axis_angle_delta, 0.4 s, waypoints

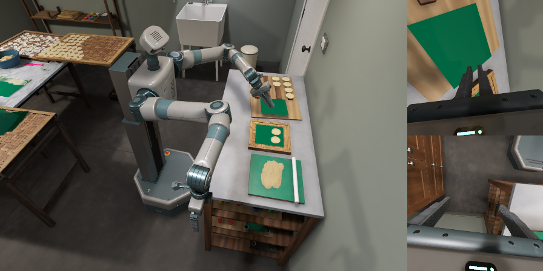R 496 -636 1049, 0 0 -100, 0 100 0, 128. L 731 264 944, 64 -9 -76, 76 -10 65, 14. Base. Camera 637 -1053 1971, -19 66 -72, 96 26 -1

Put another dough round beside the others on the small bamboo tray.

right position: 0.0 0.0 0.0; rotation: -0.45 -0.89 -0.01 0.1
left position: -1.1 16.5 -0.3; rotation: 0.03 0.18 0.98 8.0
base: 0.0 0.0 0.0
